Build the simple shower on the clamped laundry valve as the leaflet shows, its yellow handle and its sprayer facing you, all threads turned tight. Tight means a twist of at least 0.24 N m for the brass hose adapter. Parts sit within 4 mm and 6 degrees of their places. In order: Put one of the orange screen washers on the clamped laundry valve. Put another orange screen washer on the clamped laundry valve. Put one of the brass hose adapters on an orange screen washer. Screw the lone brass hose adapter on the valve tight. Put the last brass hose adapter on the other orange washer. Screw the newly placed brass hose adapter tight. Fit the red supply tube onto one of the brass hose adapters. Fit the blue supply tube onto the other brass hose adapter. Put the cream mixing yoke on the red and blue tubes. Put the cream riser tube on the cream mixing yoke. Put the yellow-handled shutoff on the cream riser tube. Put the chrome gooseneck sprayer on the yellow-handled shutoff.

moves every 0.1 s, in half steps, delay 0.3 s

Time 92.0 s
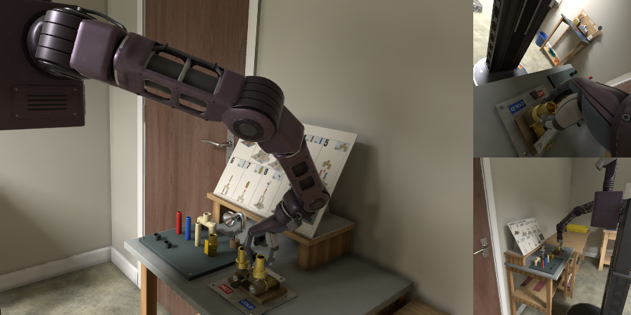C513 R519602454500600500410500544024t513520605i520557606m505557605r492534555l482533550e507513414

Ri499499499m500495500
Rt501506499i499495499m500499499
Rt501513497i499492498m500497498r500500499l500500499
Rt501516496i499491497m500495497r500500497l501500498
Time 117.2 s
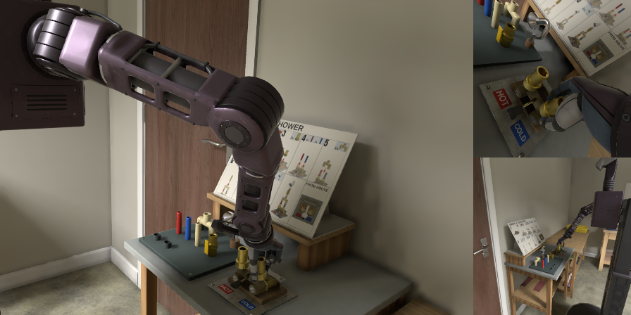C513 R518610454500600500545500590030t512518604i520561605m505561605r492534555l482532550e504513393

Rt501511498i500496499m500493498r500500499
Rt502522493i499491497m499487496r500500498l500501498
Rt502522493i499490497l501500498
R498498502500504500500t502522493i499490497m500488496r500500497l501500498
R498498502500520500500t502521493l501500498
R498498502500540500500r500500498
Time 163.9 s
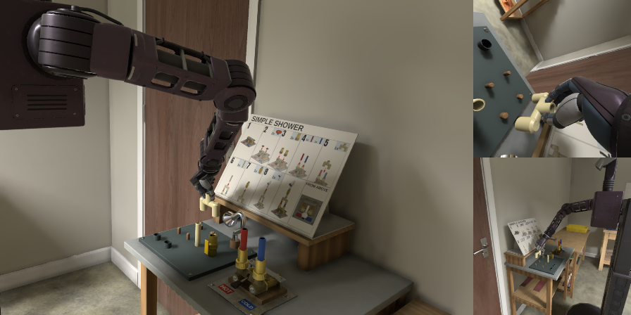C513 R485589530533589530437498577017t513525605i520554606m505555605r492534550l482533545e497506456

R551464380496496510500i498491497
R551466382497498508500r500501499
R549466382495500503500
R549466382
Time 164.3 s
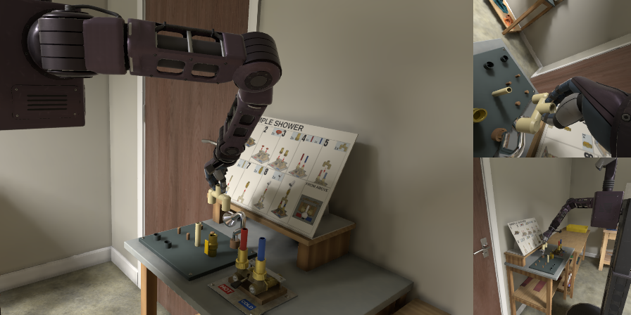C513 R493578510524592530435493576017t512525605i520554606m505554605r491535548l482535543e507494436

R546468388496502497500e496462392
R540472397497504495500e490478395
R537476405495504493500e483490390
R537482405495502493500e476502391
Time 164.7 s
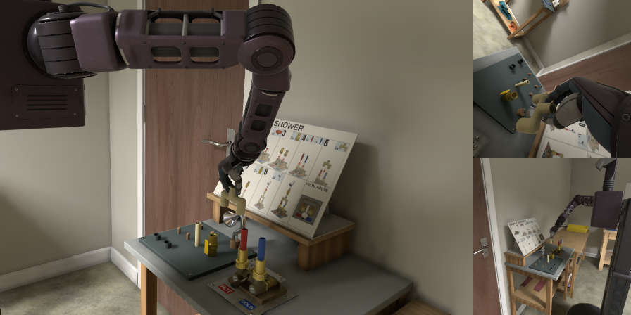C513 R503572487522593528435493576017t512525605i520554606m505554605r492535547l482535543e510485415

R539490405495502491500e470514392
R529510428497502493500e476526421
R517526458e486534457
R506524487498502498500e496526487
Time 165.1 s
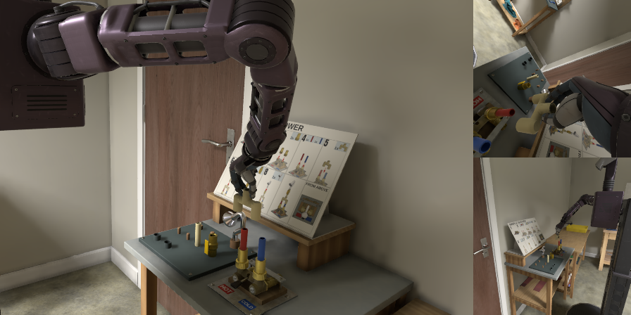C513 R510567467527593526437497577017t512525605i520554606m505554605r492535547l482535543e506483394

R500512498
hold
hold
hold
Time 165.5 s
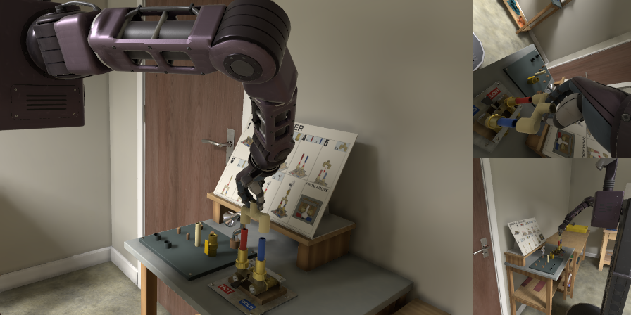C513 R514571459529592524438499578017t512525605i520554606m505554605r492535547l482535543e503488383

R498504500500502502500
R498508500499506504500
R496512499
R494510497e498518490
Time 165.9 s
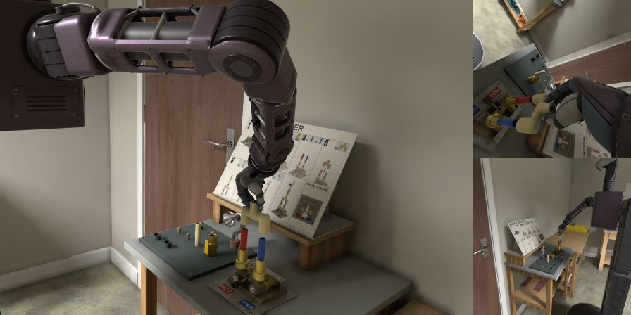C513 R514571459530592524438500578017t512525605i520554606m505554605r492535547l482535543e503488383

R496508497
R498506500
R498506502
R498508502
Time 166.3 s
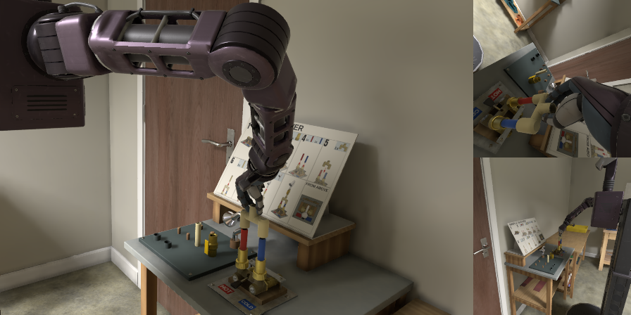C513 R514573459528593523440499580017t512525605i520554606m505554605r492535547l482535543e503490383

R498508502
R498508502
hold
Re493514491
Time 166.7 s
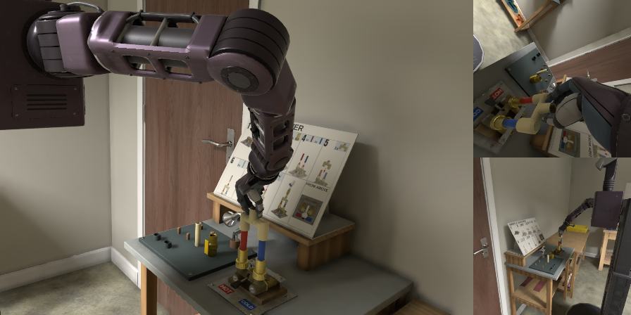C513 R514575459528593523440499580017t512525605i520554606m505554605r492535547l482535543e503491383

hold
hold
hold
R496504499
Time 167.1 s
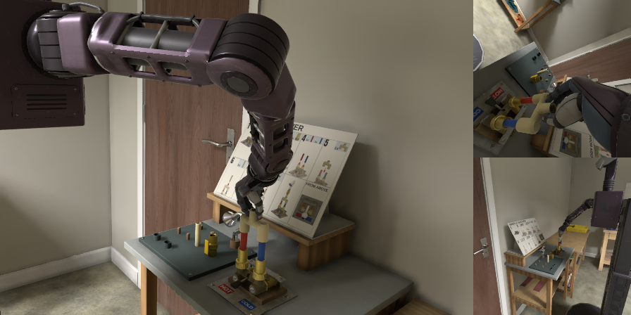C513 R514576459529593523440499580017t512525605i520554606m505554605r492535547l482535543e503493383

R498508502
R498512502
R498512502
R496512501e497518495
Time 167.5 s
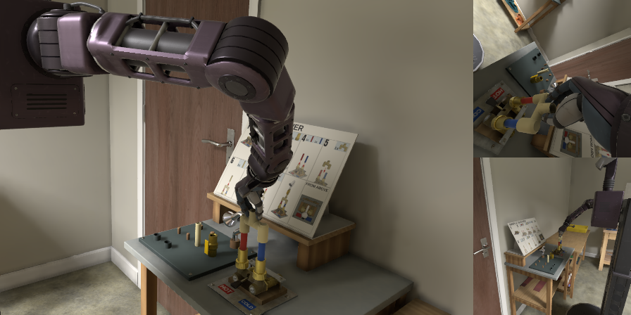C513 R513577459529593523440499580017t512525605i520554606m505554605r492535547l482535543e502494382

R498510502e498514498
R498508500
R498504502
hold
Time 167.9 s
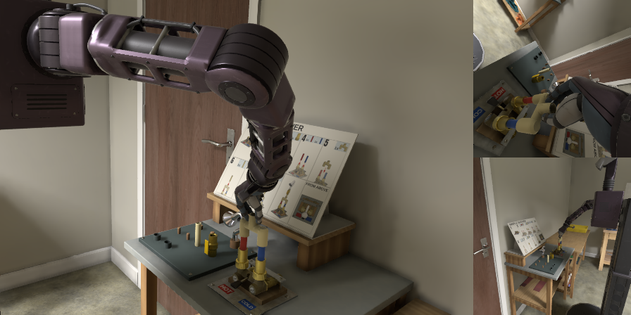C513 R513579459528593523440499580017t512525605i520554606m505554605r492535547l482535543e502496382

hold
Rt501512497i499493498m500495499r500501500
Rt500504499i500498499m500498499r500501500
Rt500499500i500501500m500501500r500499500
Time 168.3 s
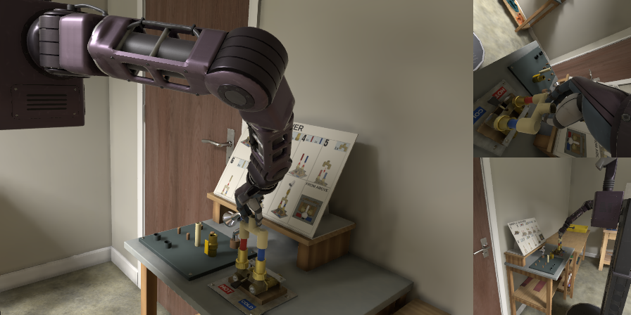C513 R514580459529593523440499580017t512525605i520554606m505554605r492535547l482535543e502497383

Rt500497500i500503500m500503500r500499500
Rt500495500i500505500m500505500
Rt501491500i500510500m500510500r500500503l500500502
Rt501493500i500508500m500506500r500499503l500499503
Ri500504499r500499506l501498505
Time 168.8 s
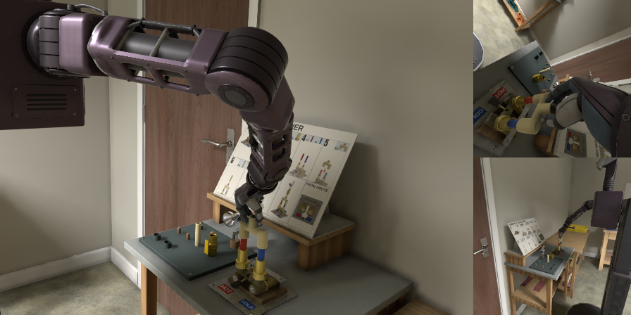C513 R513580459529593523440499580022t511522605i520556606m505557605r492535547l482535543e502497383

Rl500499503
Rt501500500l500500503
Rr500500502l500500501
Rr500500502l500499502
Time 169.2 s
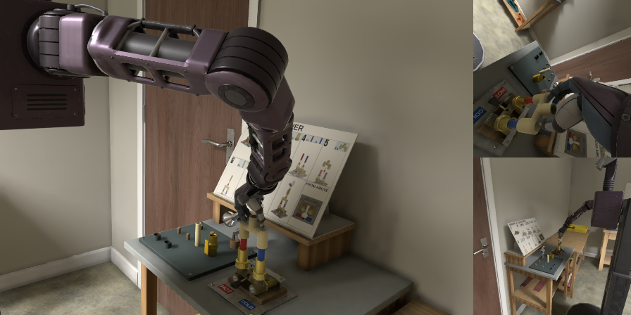C513 R513580459529593523440499580036t512515605i520564605m505564605r492534552l482533547e502497383

R498496500m501500500l500500501
R498484502l500500501
R498472502e493494483
R496460501e488494474
R496456499e488492474
R498466500e492492485
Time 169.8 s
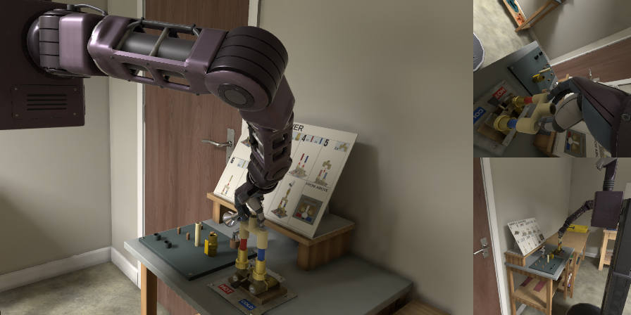C513 R514579459529593523440499580036t513515605i520564605m505564605r492534555l482533550e502496382

hold
hold
hold
hold
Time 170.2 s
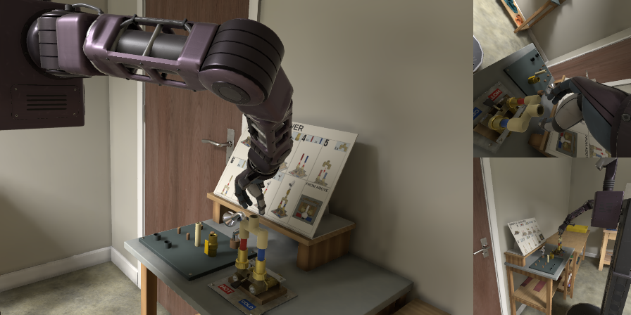C513 R513572458529593523440499580036t513515605i520564605m506564605r492534555l482533550e500495378

hold
hold
R497498504
hold
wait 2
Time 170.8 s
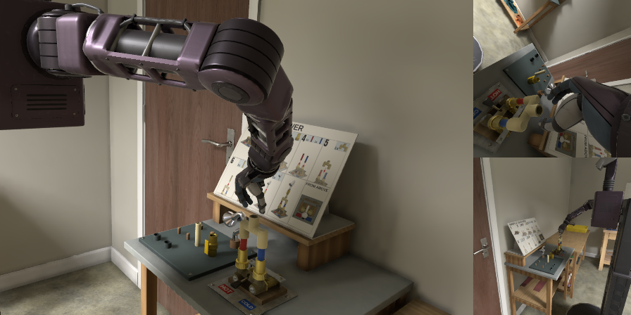C513 R513571459529593523440499580036t513515605i520564605m506564605r492534555l482533550e500495378

R485496516507496497500t500505499i500496500m500495500
R472496534515492496500
R452512561526488490500t500505500i500496501
R437536579535488485500t500503500i499500500m500499500
R427552594539492482500t500507499i499497500m499497499r500500498l501500499
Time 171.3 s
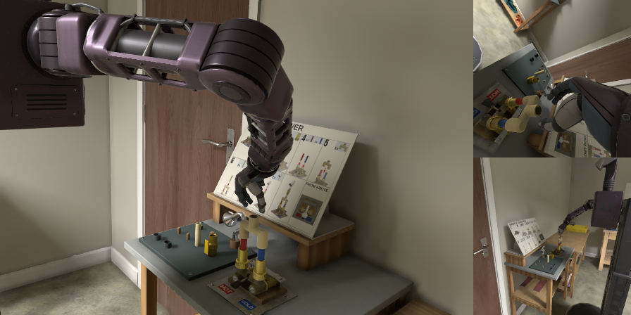C513 R513571460529593524439498579035t513516605i520563605m506563605r492534555l482533550e501495379

R422558597537500483500t500501500i500498500m500499500r499500500l501500500
R419558603529508484500t500505499i500495499m500496499r500500499l500500499
R419558603517512482500t499497501i501500500m500501501r500500501l500500501
R423558603502516484500e505548651
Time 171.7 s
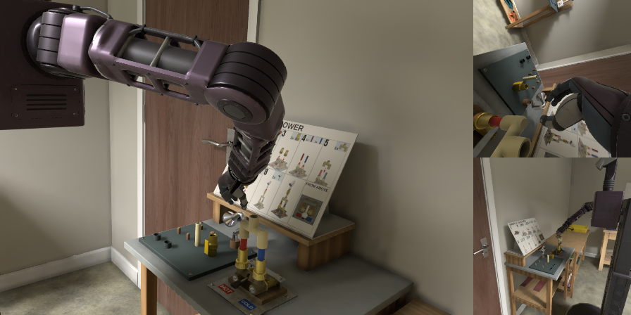C513 R503576474534583545433488573025t513521604i519560605m505558605r492534555l482533550e503503386

R426560600492520487500e485562639
R431564591481518491500t500498500e470556639
R440566576475514494500
R462558551480508497500
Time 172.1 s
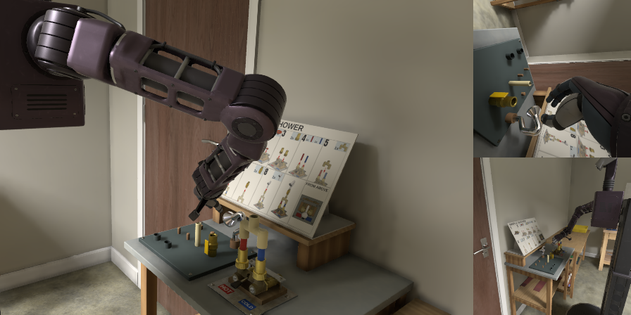C513 R489587495546572552437486576023t513522604i520557605m505557605r492534555l482533550e507513411

R480548525490504500500e473538532
R493528507e486530498
Re495514491
R498500500
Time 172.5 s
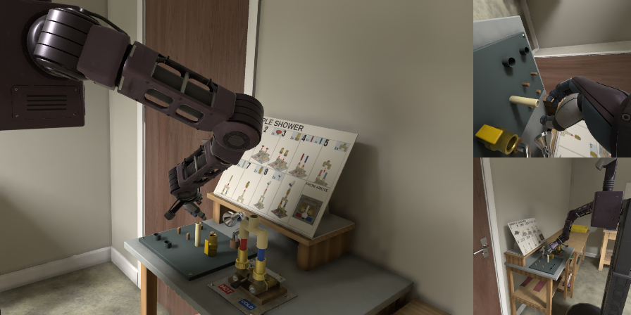C513 R478600510554576537444499583025t513520604i520558605m505558606r492534555l482533550e501522435

hold
hold
R498514502498500498500
R498530500
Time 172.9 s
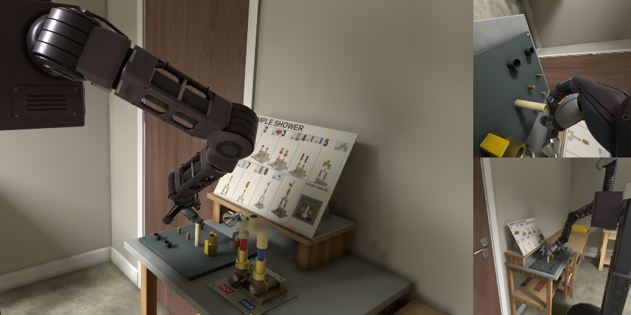C513 R478604511553577536444499583026t513520604i520558605m505558606r492534555l482533550e499526435

R498536500
R498532500500498500500
R498526502
R498522502
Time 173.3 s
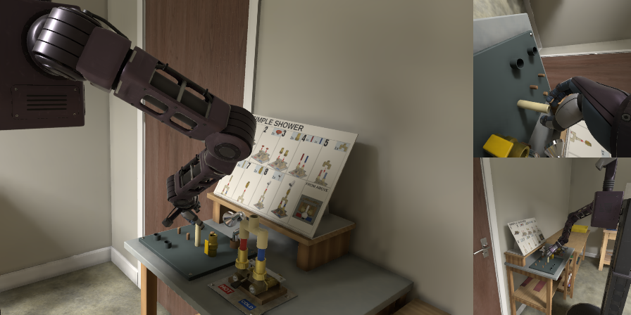C513 R478607511554576536444500583026t513520604i520558605m505558606r492534555l482533550e498528435

R498516500
R498510500
hold
hold
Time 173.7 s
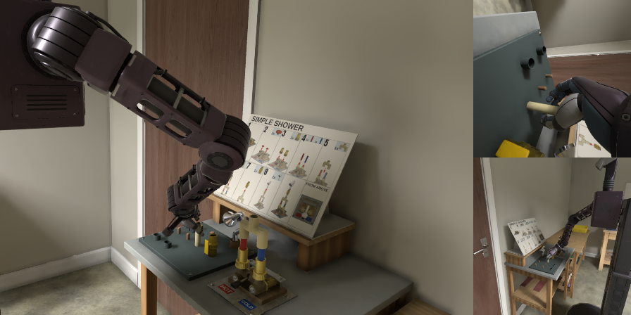C513 R478612511553576536444500583026t513520604i520558605m505558606r492534555l482533550e495533435

hold
Rt500511500i500490500m500494500
R498500502
Rt500505500i499495500m500494500
Rm500494500
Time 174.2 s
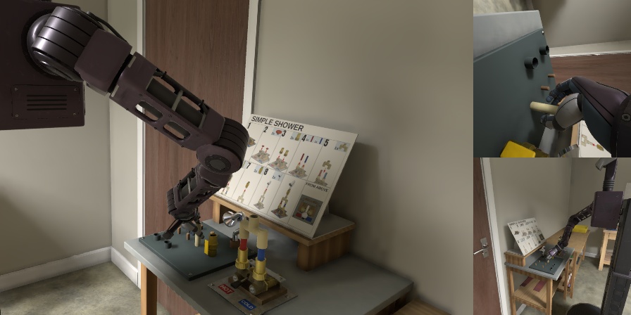C513 R478614511553576536444500583026t513520604i520558605m505558606r492534555l482533550e495534435

Rt501504499i499497499m500498499l500500499
Rt501507498i500496499r500500498l500500498
R498494500t501506498i500497499m500501499
R498482500t500506498i500497499m500499499r500500497l500500498
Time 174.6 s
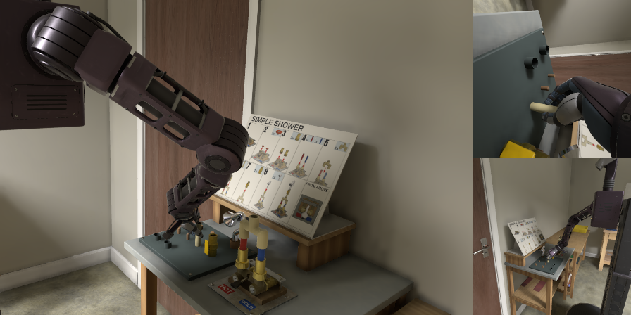C513 R478614511553576536444500583013t512526605i520552606m505552606r492534555l482533550e495534435

R500460498t500505499i499496499m500497499l500500498
R505438493498500500500e530448501
R516424476498500502500e541432484
R531416454495500503500m500498499r500501499l501501499e549418459
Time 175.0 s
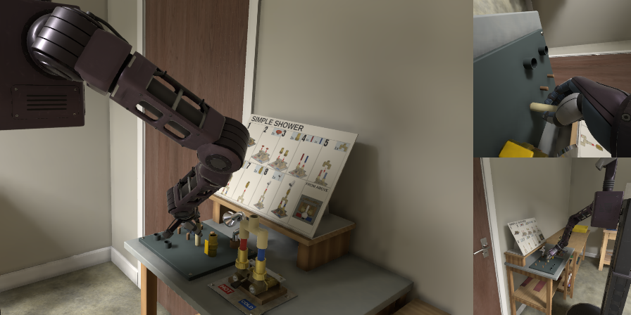C513 R478612511553576536444500583011t513528604i520551605m505552605r492534553l482533548e495533435

R547416432495502505500t501506498e547418430
R555418421495502507500t501507498r500501498l500501499e541420403
R560424416495500505500i499496499l500500499e529426391
R560426414495500505500m500497499r500501498l500500499
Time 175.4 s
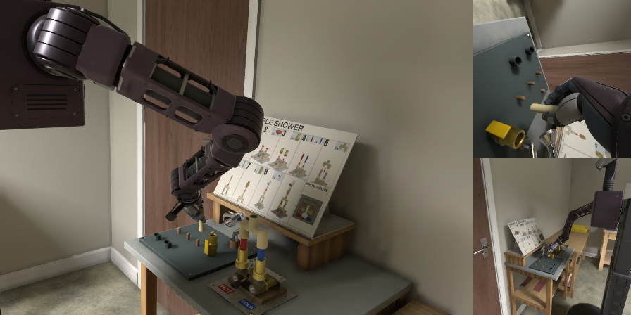C513 R481599506553577535444501583011t512528605i520550605m505551605r492534552l482533547e503521431

R560426414495500505500e505424389
R560428416493500507500e493426386
R560428416493500507500e483426388
R560426416495500505500
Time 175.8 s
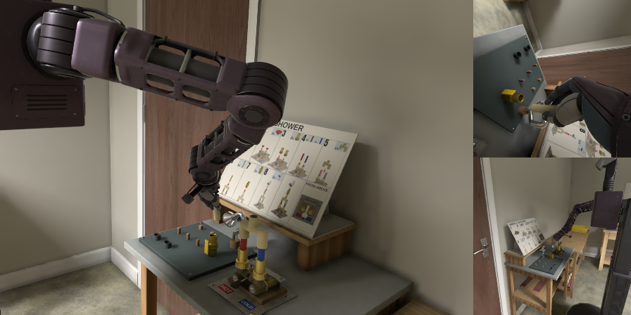C513 R492583489550581532444501583010t512528604i520550606m505552605r492535550l482534545e509505411

R552438425495500505500e472428421
R539458445e473460437
R530476460e477486452
R527482468498502502500e478500456
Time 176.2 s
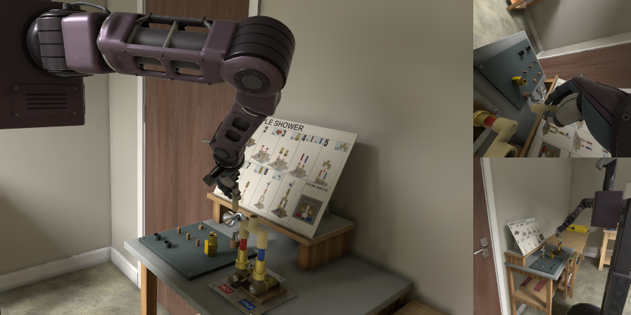C513 R504569472546584530444502583010t512528604i520550606m505551605r492535549l482534545e506490390

R523488471498500502500t500505499i500497499m500499500e480508460
R514504478498500502500r500500501e488514476
R508518487e496516489
R501518496r500499501l500500501e500514500
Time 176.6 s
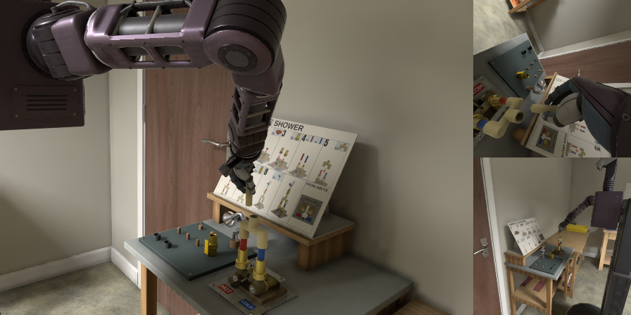C513 R511563463545585528445502583010t512528604i520550606m505551605r492535549l482534545e501485379

Re500506500
hold
R498498502
hold
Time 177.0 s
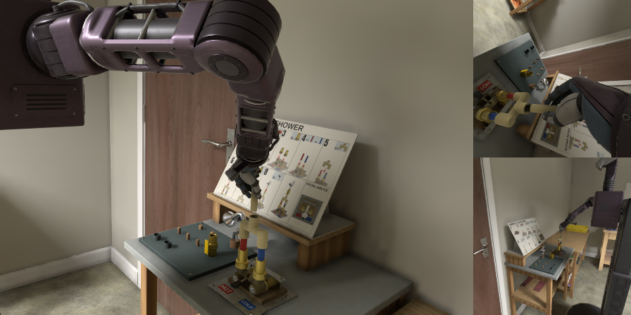C513 R513565459544586527445502583011t512528605i520550606m506552606r492535550l482534545e499488376

hold
R500506498499500508500e500504500
R505510497499500518500e499520496
R506510499501500518500
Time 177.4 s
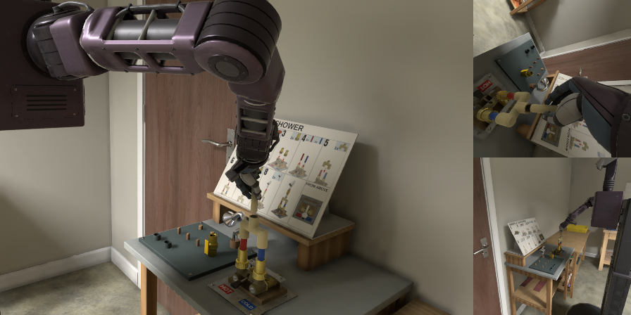C513 R513565459544586527445502583011t512528605i520550606m506552606r492535550l482534546e499488376

R503508505500498514500
R501506508
R500506510t502505499m499498499e505508509
R501504508
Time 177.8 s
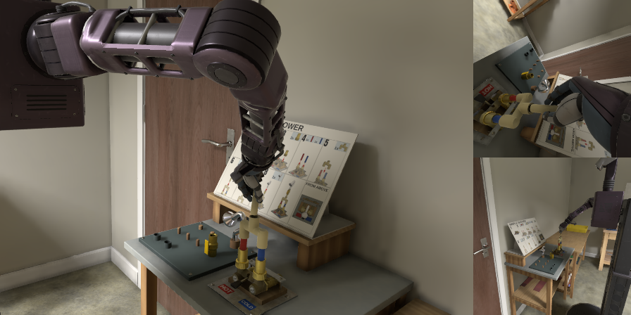C513 R514567458537589527445497583011t512528605i520550606m506552606r492535550l482534546e499490375

R501504508
R497504504501500496500
R494506501503500492500
R490506496508502489500
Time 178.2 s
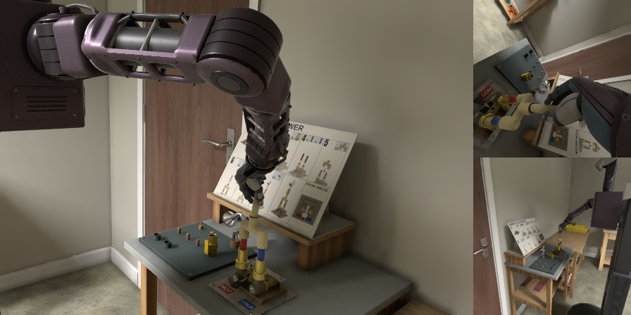C513 R515568460534590527444496583011t512528605i520550606m505552605r492535550l482534546e500492377

R491508495510502485500
R491506495508500487500
R494504499505500493500t501506498
R496502501t501507498i499496499l500500499
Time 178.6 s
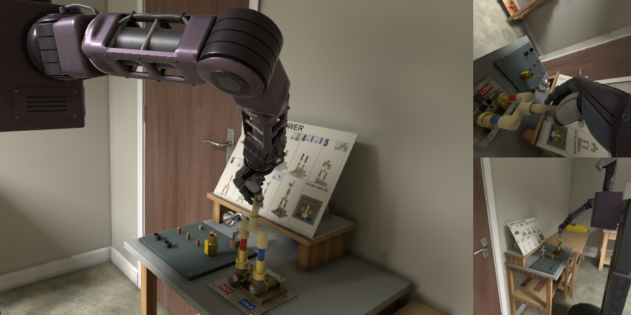C513 R514569460538588529444497583010t512528605i520550605m505551605r492535550l482534546e500492377

Rr500501499
Rm500498499
R496502501
R495508503502496502500
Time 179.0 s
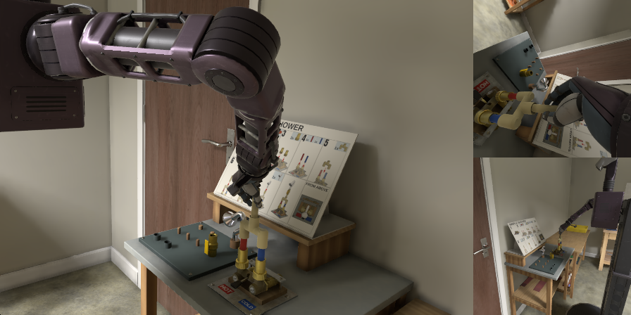C513 R514569459543584533444496583010t512528604i520550605m505551605r492535550l482534546e499492375

R498512502506492503500
R500512500508490503500
R500512500508492501500
R500518502
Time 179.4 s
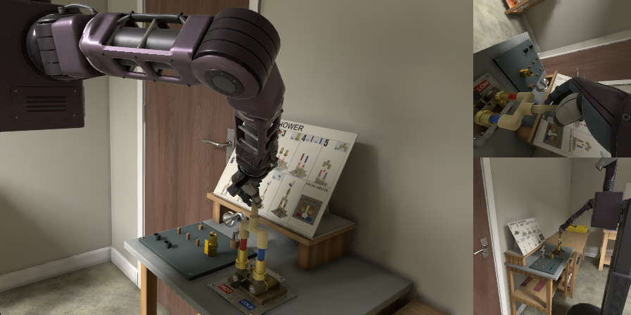C513 R514570459542584533444496583010t512528604i520550606m505552605r492535550l482534545e499494375

R501520504
R499522504
R499524504
R499524504
